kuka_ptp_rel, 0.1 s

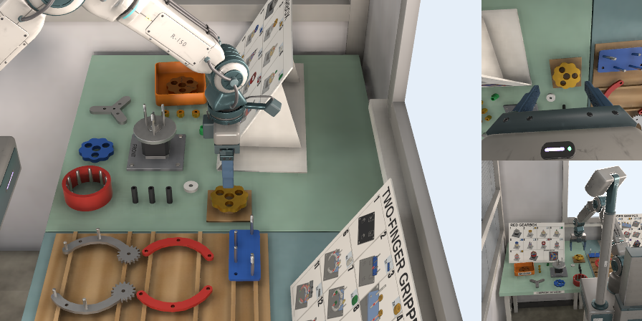R joints -16 43 3 93 -3 43 19, 591 173 94, 1 0 -100, 2 -100 0, 90. Torso joints 497. Base. Camera 632 -1022 1104, -1 77 -64, 100 1 0

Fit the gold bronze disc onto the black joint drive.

PTP_REL {A1 0.09, A2 0.82, A3 -0.09, A4 0.09, A5 -0.03, A6 -0.96, A7 -0.13}
